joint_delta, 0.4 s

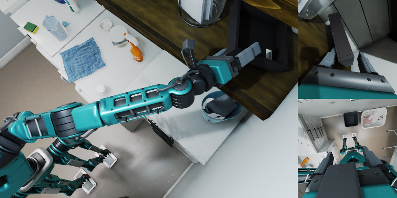R joints 160 -3 -125 58 -15 108 -131, 347 11 579, 0 0 -100, 0 -100 0, 94. L joints 128 29 128 34 135 -25 -60, 493 817 555, 23 97 -10, 66 -8 74, 67. Torso joints 263. Camera 536 468 1030, -30 18 -94, 76 64 -12

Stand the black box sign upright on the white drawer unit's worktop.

R501501500501500499500500 L528513530492538480548494
